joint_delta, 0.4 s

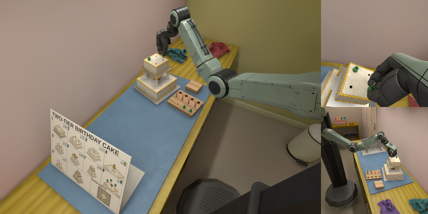R joints -63 53 71 -5 -86 6, 441 696 318, 2 2 -100, 58 82 3, 7, tips 19 41 148, 30 67 150, 8 69 149, -14 51 68. Torso joints 679. Base. Camera -300 294 790, 57 32 -75, 49 -87 -1

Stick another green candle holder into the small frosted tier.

R502595286498628511493t501512497i499493498m500494498r500500500 B500500500
